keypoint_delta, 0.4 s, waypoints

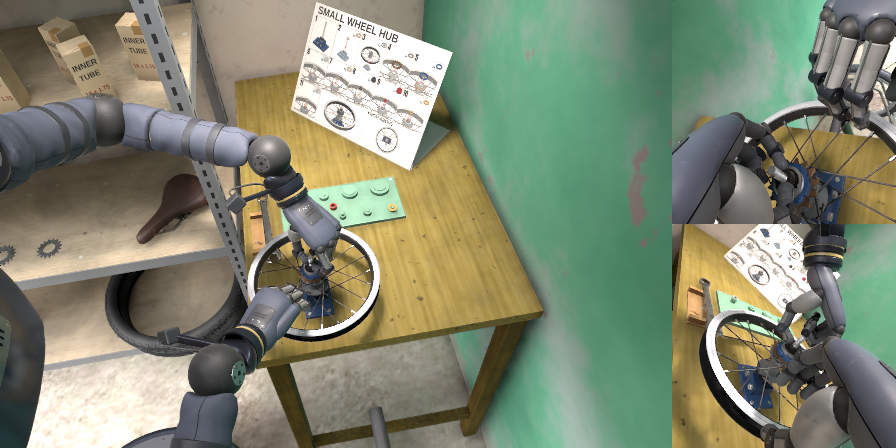R -149 782 434, 13 94 32, 36 -34 87, 40, tips 15 20 124, 21 75 125, 4 74 126, -12 75 122, -27 77 109. L -94 788 542, -7 99 -12, -78 2 62, 4, tips 17 -33 107, 20 -59 108, 6 -44 65, -9 -41 58, -21 -40 52. Base. Camera 897, -5 77 63, 100 6 0

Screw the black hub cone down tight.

R500500500499501496502498503t500499500i500500500m500500500r500499500l500500500 L506501488503500526469500517t503486492i501516490m500499498r499499499l500498498 B500500500
